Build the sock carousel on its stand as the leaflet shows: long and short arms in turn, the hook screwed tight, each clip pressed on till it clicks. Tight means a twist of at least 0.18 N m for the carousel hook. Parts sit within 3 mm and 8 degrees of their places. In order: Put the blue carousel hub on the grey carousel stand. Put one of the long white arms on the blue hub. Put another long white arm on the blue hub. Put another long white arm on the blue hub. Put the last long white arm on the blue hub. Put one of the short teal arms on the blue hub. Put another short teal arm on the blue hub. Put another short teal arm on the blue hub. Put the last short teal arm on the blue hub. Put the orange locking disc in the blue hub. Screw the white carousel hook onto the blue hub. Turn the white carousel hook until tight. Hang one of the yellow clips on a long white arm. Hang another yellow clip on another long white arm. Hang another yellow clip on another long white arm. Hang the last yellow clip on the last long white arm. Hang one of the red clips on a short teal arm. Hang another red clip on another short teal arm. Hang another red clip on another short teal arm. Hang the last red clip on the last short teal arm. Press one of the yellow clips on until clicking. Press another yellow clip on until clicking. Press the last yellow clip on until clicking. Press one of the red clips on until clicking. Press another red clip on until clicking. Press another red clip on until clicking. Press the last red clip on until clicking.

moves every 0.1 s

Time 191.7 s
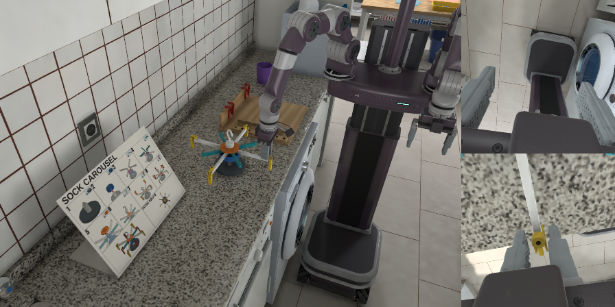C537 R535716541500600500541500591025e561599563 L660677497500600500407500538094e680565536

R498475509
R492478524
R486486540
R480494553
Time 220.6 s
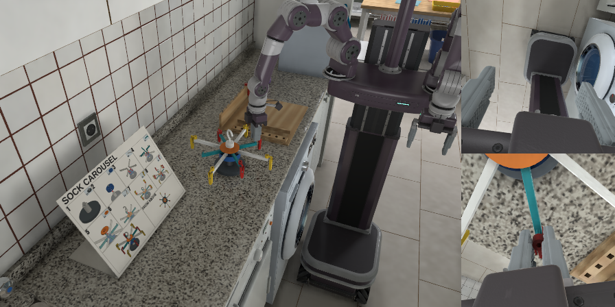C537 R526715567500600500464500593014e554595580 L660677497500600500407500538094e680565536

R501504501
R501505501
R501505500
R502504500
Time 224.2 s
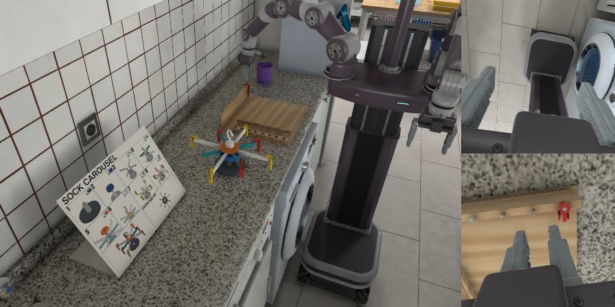C537 R521709700496600500536501593025e561608657 L660677498500600500407500538094e680565535

R499515536501505501500
R500519520502503501500
R500516507
R500509501
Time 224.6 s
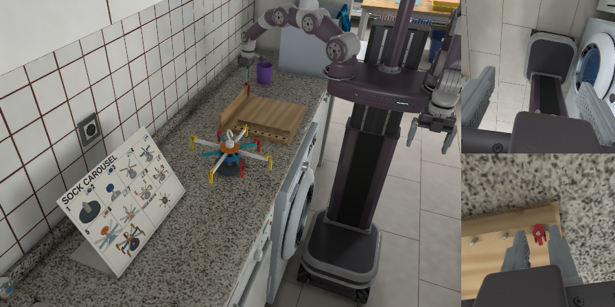C537 R521716708496600501539501592025e561620663 L660677498500600500407500538094e680565535

R501503499
hold
hold
hold
hold
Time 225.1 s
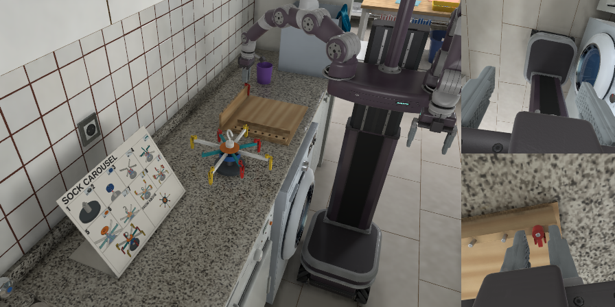C537 R521716708496600502539500592025e561620663 L660677498500600500407500538094e680565535

hold
R500499498
hold
R501499498
hold
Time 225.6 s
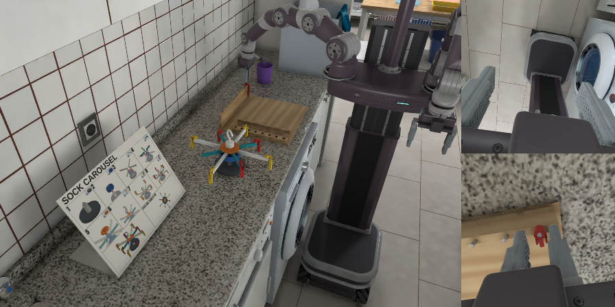C537 R521716708496600502539500592025e560620663 L660677498500600500407500538094e680565535

hold
R501503500500501499500
R502508500500502499500
R501510500
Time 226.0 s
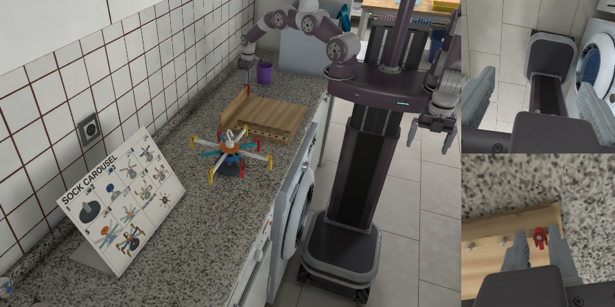C537 R521719708497600502541500591025e560622663 L660677498500600500407500538094e680565535

R501510500
R501508499
R501504499
R501501499
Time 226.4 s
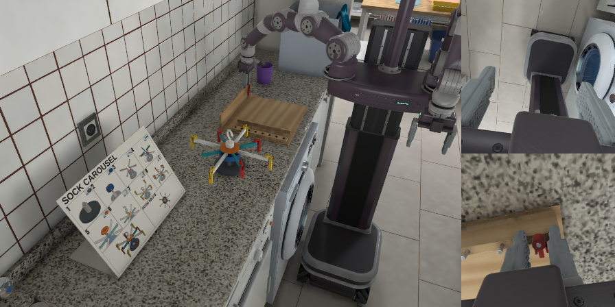C537 R521722708497600502541500591025e560625663 L660677498500600500407500538094e680565535

hold
hold
R501499499500500500475
hold
hold
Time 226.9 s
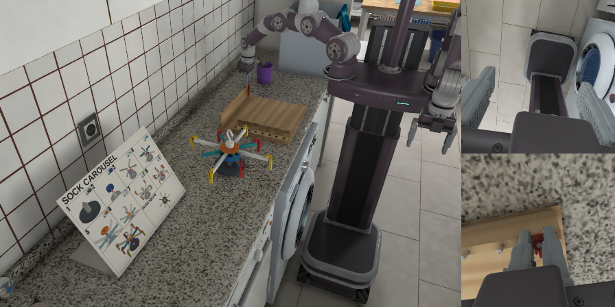C537 R521722708497600502541500591014e560625663 L660677498500600500407500538094e680565535

hold
R501493499
R501483499
R500473498500501500500
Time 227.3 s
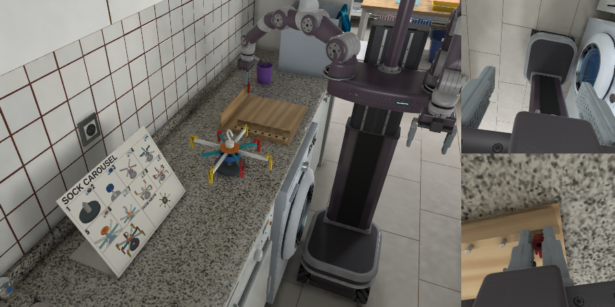C537 R521718708497600502541500591014e560623663 L660677498500600500407500538094e680565535

R499466494500503500500
R496462483500509499500
R491461469499519499500
R487468456499526499500
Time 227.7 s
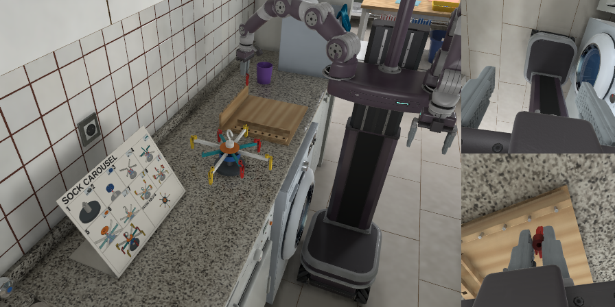C537 R518702699497600503559499581014e560608657 L660677498500600500407500538094e680565535

R485478448499531499500
R484488444498534500500
R484494443498535500500
R484498444499534500500
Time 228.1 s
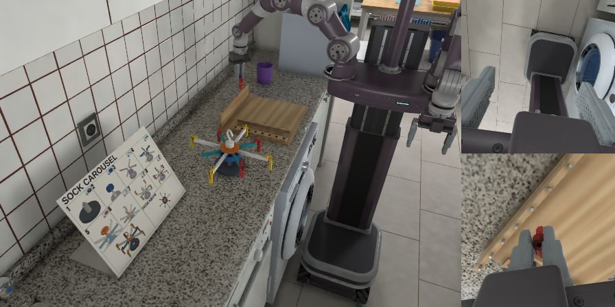C537 R510698674499600503591499541014e556597644 L660677497500600500407500538094e680565536

R486499448499531500500
R487499455498527500500
R490499463498522500500
R493499473499517500500
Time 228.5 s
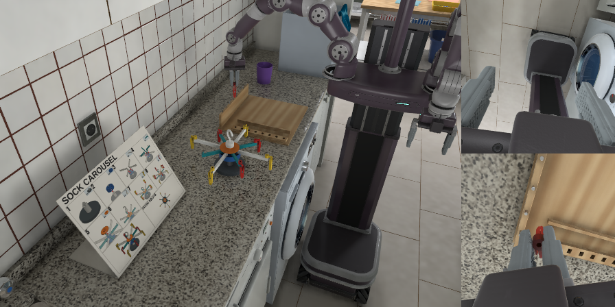C537 R504698656500600502600500505014e552595633 L660677497500600500407500538094e680565536

R496499483499511500500
R498499491499505500500
hold
hold
hold
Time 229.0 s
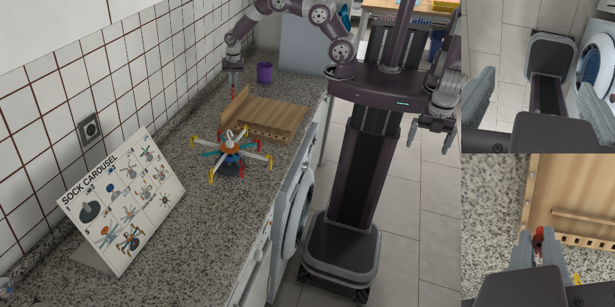C537 R503698653501600501600499498014e551595631 L660677497500600500407500538094e680565535

hold
hold
R502499501
hold
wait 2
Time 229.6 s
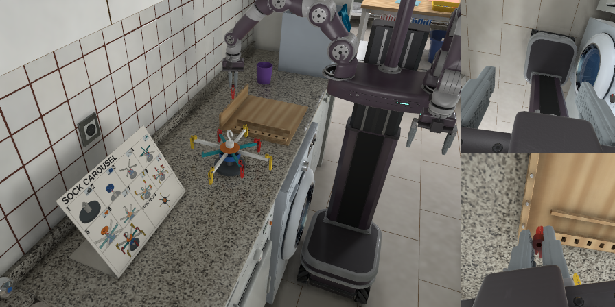C537 R504698653501600501600499498014e551595631 L660677497500600500407500538094e680565535

B503501500
B512503500
B524505499
B536508499
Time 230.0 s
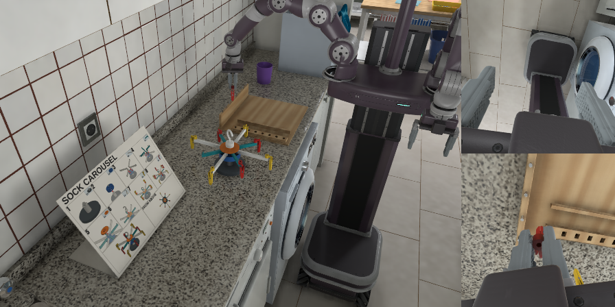C537 R503698648500600501600500497014e550595626 L659676492500600500407500538094e679565530

B546510500
B554511500
B558512499
B559513499
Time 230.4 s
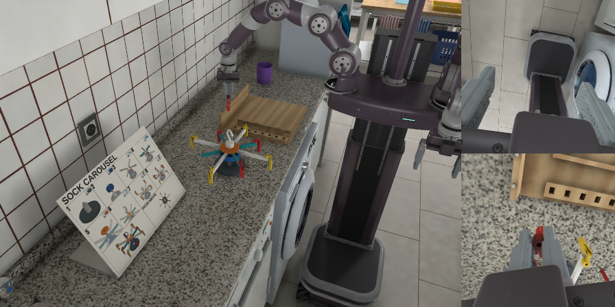C537 R498698622501600502600499497014e546595603 L653677465500600500408500538094e674566507

B558513499
B553512499
B545510499
B535508500
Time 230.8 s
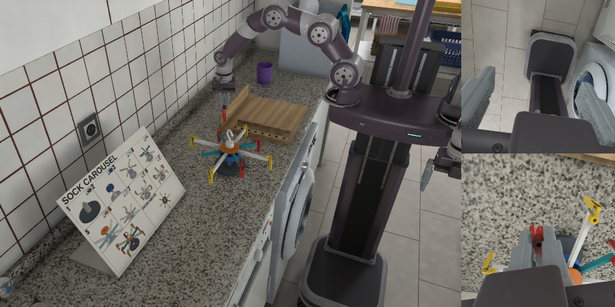C537 R494698600501600502600499497014e542595580 L649677443500600501408500538094e670565484

B524505500
B511502500
hold
hold
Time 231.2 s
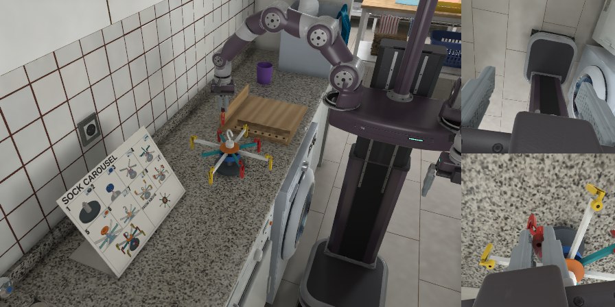C537 R493698596501600501600499497014e540595574 L648677440500600500408500538094e669565478

hold
hold
hold
hold
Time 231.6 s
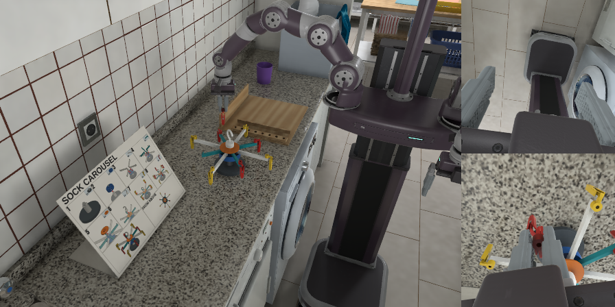C537 R493698596501600502600500497014e540595573 L648677439500600500408500538094e669565477

hold
hold
hold
R499499492500505500500
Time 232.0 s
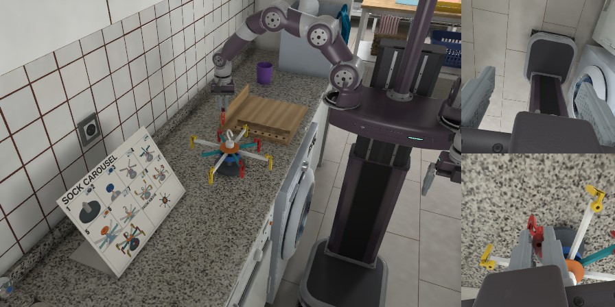C537 R493698596501600501600499496014e540595573 L648677440500600500408500538094e669565477

R495498480500512500500
R490498463500522500500
R485499449499531500500
R483500441499536501500
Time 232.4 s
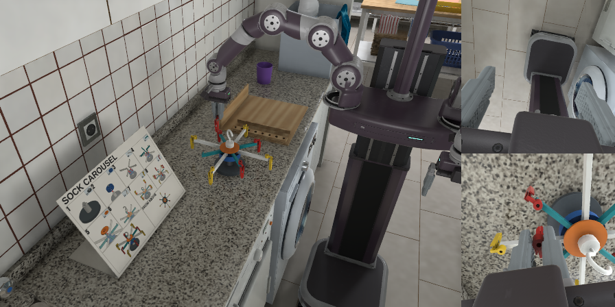C537 R487698578501600501591499459014e538594565 L648677439500600500408500538094e669565477

R482499438499539501500
R481499437499540501500
R481501438499539501500
R484510445499534501500
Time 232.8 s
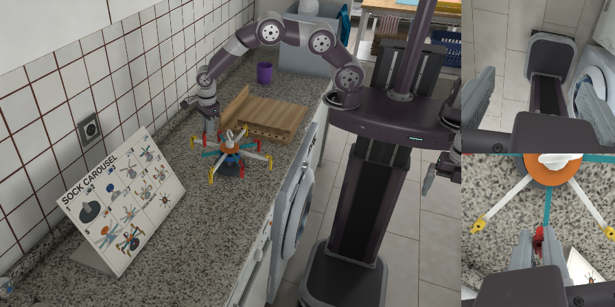C537 R478698551501600501552500415014e533597550 L648677439500600500408500538094e669565477

R487519456499527501500
R494528475499516501500
R499533492
R501526501
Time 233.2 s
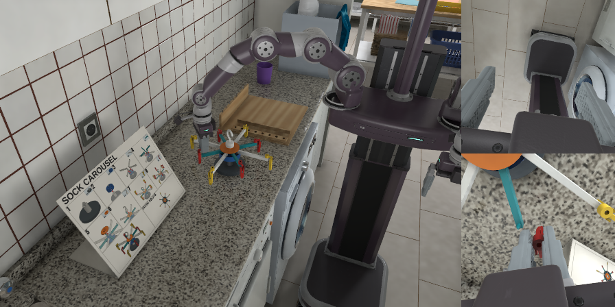C537 R475711541501600500535500406014e528607543 L648677439500600500408500538094e669565477

R502515502
R502506501
hold
hold
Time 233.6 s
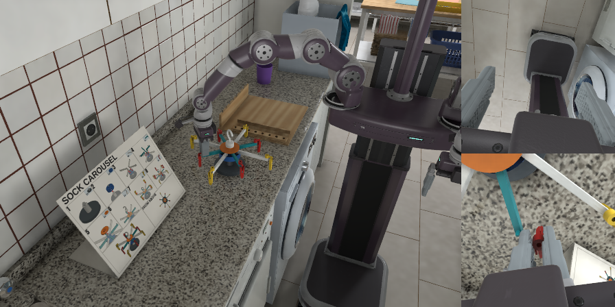C537 R475714541500600500535500406014e527610543 L648677439500600500408500538094e669565477

R501499501
hold
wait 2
R501498501
hold
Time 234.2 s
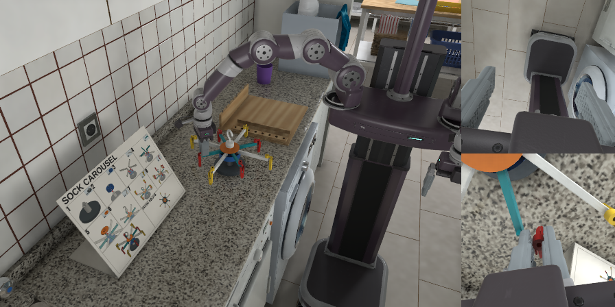C537 R475714542500600500535500406014e527610544 L648677439500600500408500538094e669565477

hold
hold
R500499506
R498500516501500499500
R498500518
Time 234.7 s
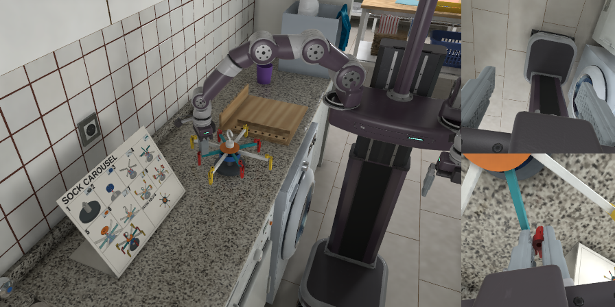C537 R474714545501600501535500406014e527611545 L648677439500600500408500538094e669565477

R499501511
R500501505
R501502501
R501503500
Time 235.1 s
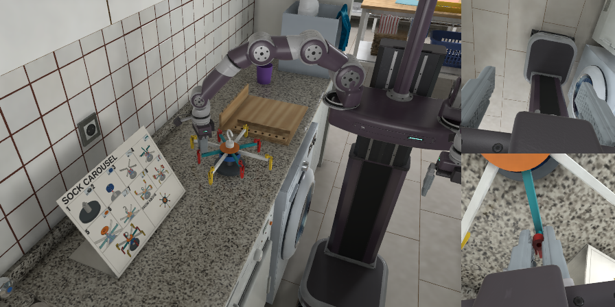C537 R474715548501600501535500406014e526613547 L648677439500600500408500538094e669565477

R501504500
R502505501
R502505501
R501503501
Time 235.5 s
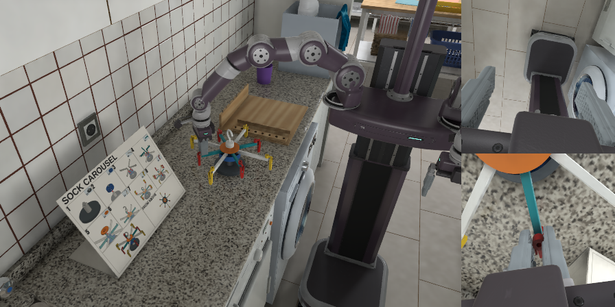C537 R474718548501600501535501406014e526615547 L648677439500600500408500538094e669565477

R502500501
R503499501
hold
hold
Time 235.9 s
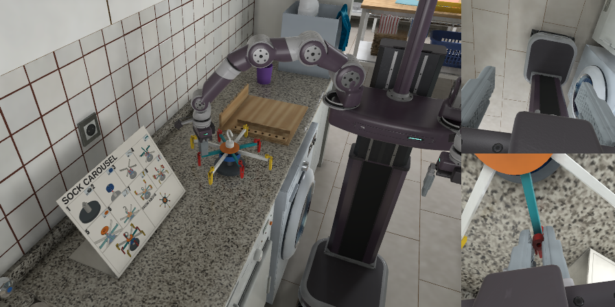C537 R474718548501600501535501406014e526615547 L648677439500600500408500538094e669565477

R502499501500500500511
hold
hold
R501490500
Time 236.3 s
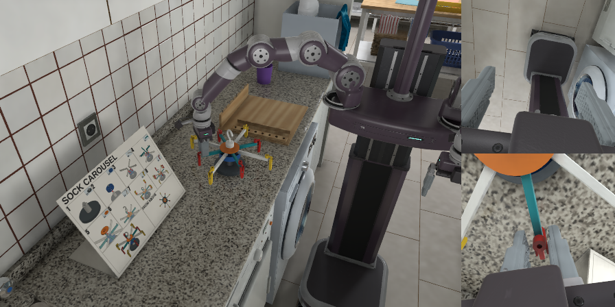C537 R474718548501600501535501406025e526615547 L648677439500600500408500538094e669565477

R501477500
R504466497500496500500
R507460493500490500500
R514462485500477500500
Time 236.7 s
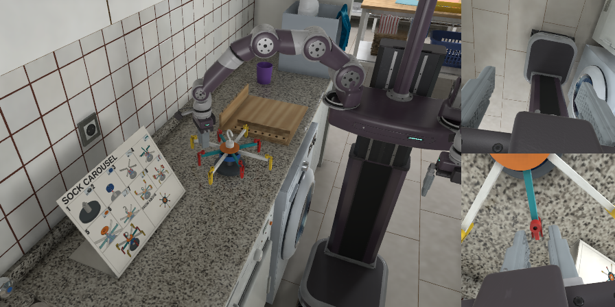C537 R475705546500600501541501409025e529604546 L648677439500600500408500538094e669565477

R521467476500464500500
R525476470500457499500
R526485468500455499500
R526491468499454499500
